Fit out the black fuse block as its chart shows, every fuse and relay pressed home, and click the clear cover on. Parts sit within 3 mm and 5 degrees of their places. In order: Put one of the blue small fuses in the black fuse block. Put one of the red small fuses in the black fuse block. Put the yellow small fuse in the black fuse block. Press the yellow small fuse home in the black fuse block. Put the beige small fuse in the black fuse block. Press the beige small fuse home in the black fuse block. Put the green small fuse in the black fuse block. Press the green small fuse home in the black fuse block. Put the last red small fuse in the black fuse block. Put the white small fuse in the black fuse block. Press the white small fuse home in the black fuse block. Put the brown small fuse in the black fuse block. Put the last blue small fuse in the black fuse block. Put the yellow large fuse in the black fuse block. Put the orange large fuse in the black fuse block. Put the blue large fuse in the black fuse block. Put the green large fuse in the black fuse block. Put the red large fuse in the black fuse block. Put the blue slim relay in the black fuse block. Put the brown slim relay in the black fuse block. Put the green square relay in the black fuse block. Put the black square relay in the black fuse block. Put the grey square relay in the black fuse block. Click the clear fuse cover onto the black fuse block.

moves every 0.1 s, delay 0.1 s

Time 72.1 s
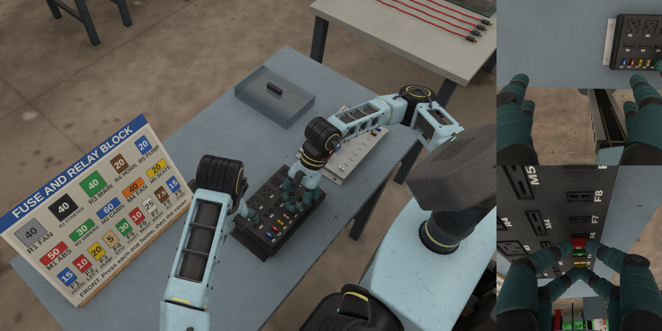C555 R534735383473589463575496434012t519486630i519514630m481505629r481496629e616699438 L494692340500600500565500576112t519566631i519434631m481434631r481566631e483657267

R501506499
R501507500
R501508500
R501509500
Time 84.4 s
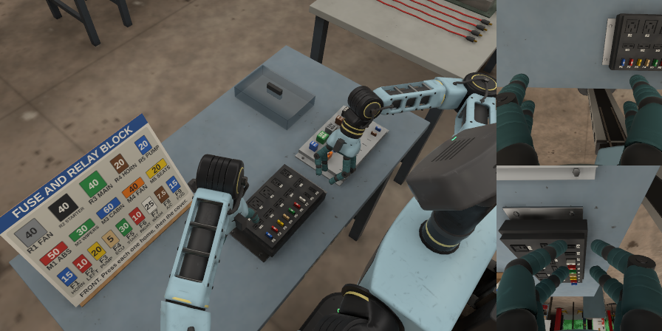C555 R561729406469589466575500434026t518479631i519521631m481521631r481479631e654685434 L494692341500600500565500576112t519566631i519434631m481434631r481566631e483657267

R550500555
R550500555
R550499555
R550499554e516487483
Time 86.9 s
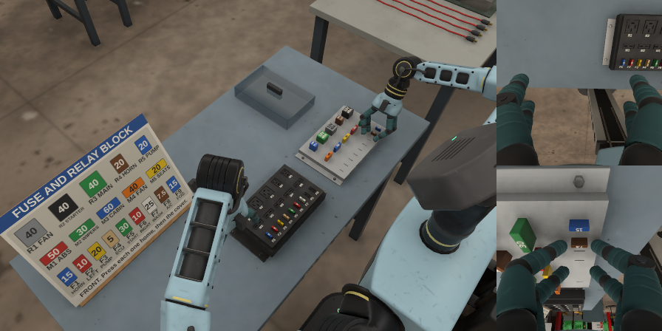C555 R601744453470589466575500434024t518480631i519520631m481521631r481480631e672673421 L494692341500600500565500576112t519566631i519434631m481434631r481566631e483657268

Rt500507498i500489497m500489497r500511497
Rt500505500i500495500m500495500r500505500
Rt500503501r500503501
Rt500497501i500503501m500498502r500502502
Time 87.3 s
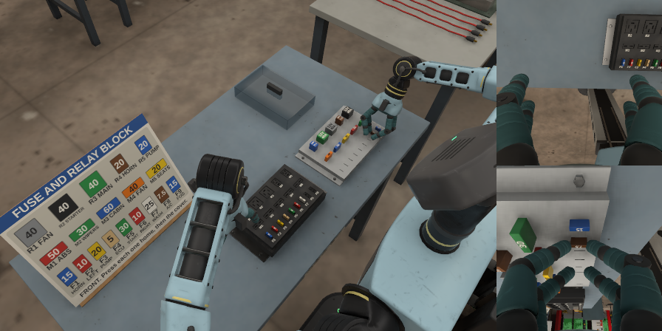C555 R601744453469589465575500434016t518484631i519516631m481513630r481487630e672673421 L494692341500600500565500576112t519566631i519434631m481434631r481566631e483657268

Rt500501499i500498499m500500501r500500501
Rt500508497i500488495m500491496r500509496
Rt500515494i500479491m500482491r500518491
R500498499t500517493i500475488m500478488r500522488
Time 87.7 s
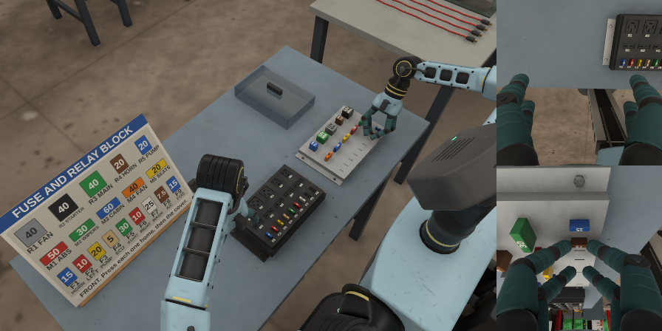C555 R601744453469589465575500434014t518485630i519515631m481507629r481493629e672673421 L494692341500600500565500576112t519566631i519434631m481434631r481566631e483657268

R500493498m500484491r500516491
R499488498
R496481494t500515494
R490477489500500499500
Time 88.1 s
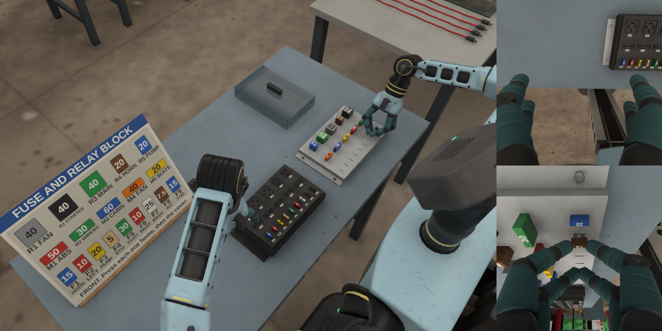C555 R601742452469589465575500434013t518486630i519515631m481505628r481495628e672673421 L494692341500600500565500576112t519566631i519434631m481434631r481566631e483657268

R478475477
R467477465499500499500
R458482456
R454487452
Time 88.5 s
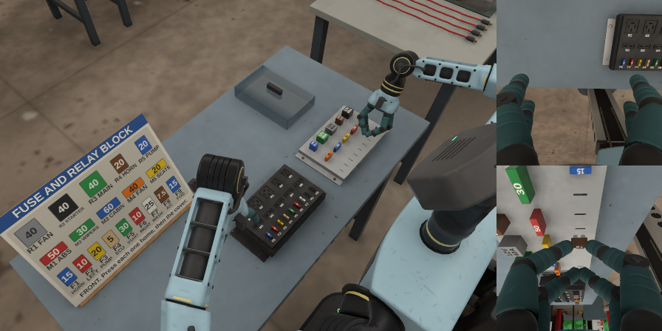C555 R591733443470589465575499434013t518486630i519515631m481505628r481495628e672673422 L494692341500600500565500576112t519566631i519434631m481434631r481566631e483657268

R452492450499500500500
R451496449
R451498449499500500500
R451499449499500500500
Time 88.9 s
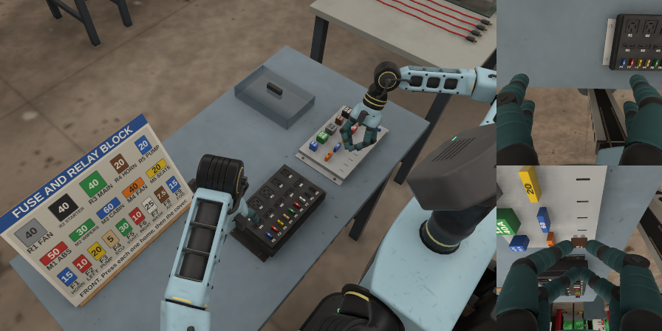C555 R577732428471589465575498434013t518486630i519515631m481505628r481495628e668676425 L494692341500600500565500576112t519566631i519434631m481434631r481566631e483657268

R451499449
R451499449499500500500e452528525
R451499449
R452499450499500500500
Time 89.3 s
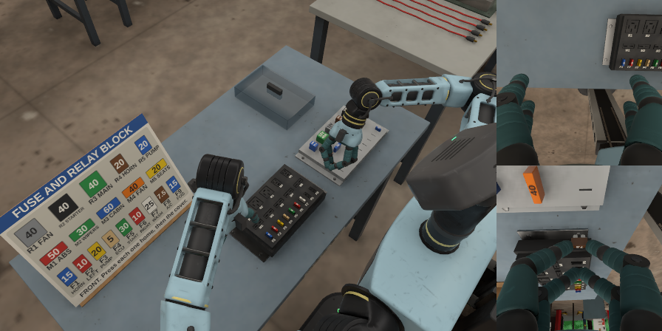C555 R559732410472589464575497434013t518486630i519515631m481505628r481495628e650687436 L494692341500600500565500576112t519566631i519434631m481434631r481566631e483657268

R456500454
R462500460499500500500
R471500469
R479501477
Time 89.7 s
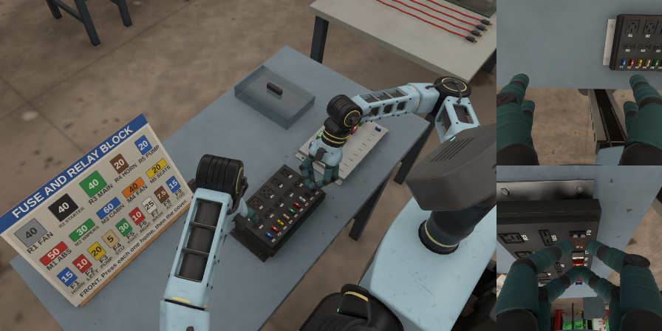C555 R547732397473589464575496434013t518486630i519515631m481505628r481495628e636693439 L494692341500600500565500576112t519566631i519434631m481434631r481566631e483657268

R487502485
R493504491
hold
R499502498
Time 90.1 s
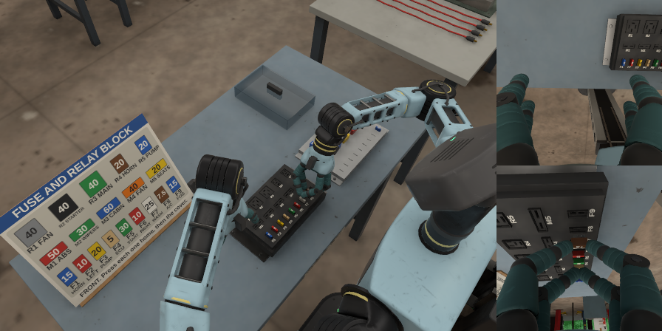C555 R542733392473589463575495434013t518486630i519515631m481505628r481495628e628696439 L494692340500600500565500576112t519566631i519434631m481434631r481566631e483657267

hold
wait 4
R502500500
hold
hold
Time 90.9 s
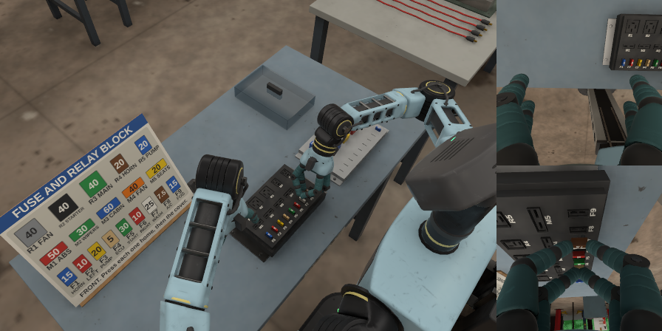C555 R542733392473589463575496434013t518486630i519515631m481505628r481495628e628696439 L494692340500600500565500576112t519566631i519434631m481434631r481566631e483657267

hold
R500502500t500517492i500471485m500482489r500518489
R500504500t500523488i500464477m500475482r500526482
R500505500500500499500t500524488i500463476m500474481r500526481
R501505500m500474481r500526481
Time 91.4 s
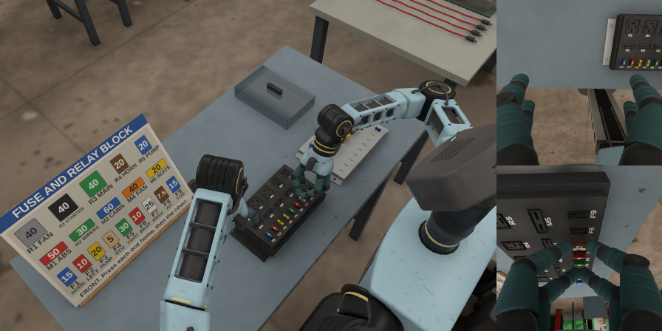C555 R542734392473589463575496434012t518486630i519515631m481505628r481495628e628696439 L494692340500600500565500576112t519566631i519434631m481434631r481566631e483657267

R501505500
R501504499
R501504499
R501504499
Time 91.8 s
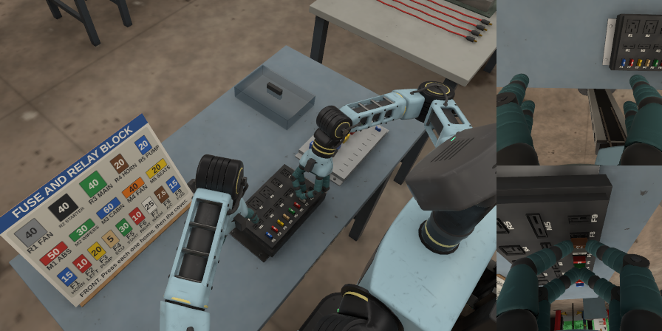C555 R542735392473589463575495434012t518486630i519515631m481505627r481495628e628697439 L494692340500600500565500576112t519566631i519434631m481434631r481566631e483657267

R501505500
R501506500
R501507500
R501508500
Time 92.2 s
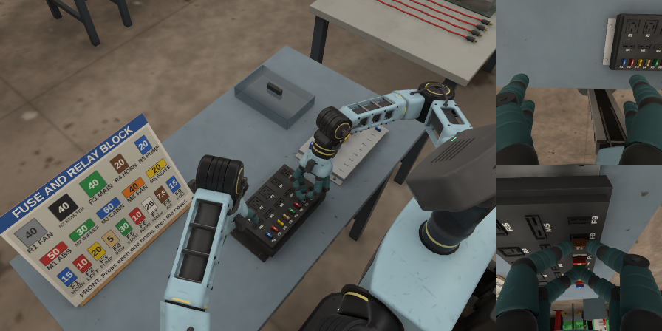C555 R542736392473589463575495434012t518486630i519515630m481505627r481495628e628697439 L494692340500600500565500576112t519566631i519434631m481434631r481566631e483657267

R500508500
R500508499
hold
R501506499
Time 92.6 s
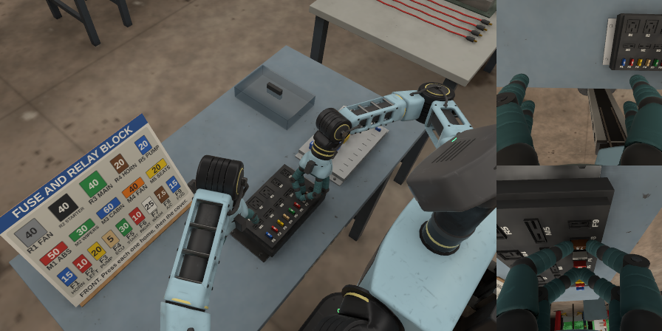C555 R542737392473589464575495434012t518487630i519515630m481505627r481495628e628697439 L494692340500600500565500576112t519566631i519434631m481434631r481566631e483657268

hold
hold
R501503499t500512495i500479491m500486492r500514492
R501501499t501500500i500501500m500501500r500501500
R500500499t500498500i500502500m500502500r500498500
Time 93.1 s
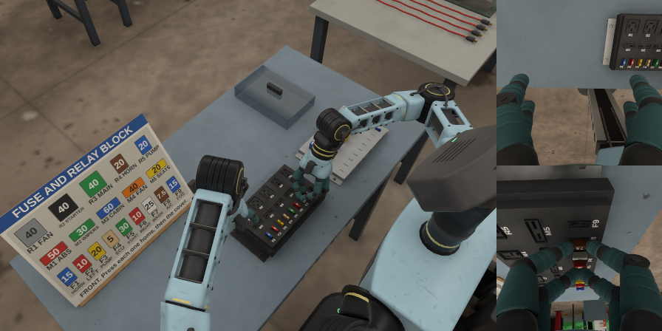C555 R542737392473589464575496434013t518486630i519515631m481505628r481495628e628697439 L494692340500600500565500576112t519566631i519434631m481434631r481566631e483657268

R500498499t500496500i500504500m500504500r500496500
R501494499t500493501i500504500m500508501r500490501
R502488499500500501500t500492501i500505500m500510502r500489502
R503480501t501496501i500503500m500510502r500489502
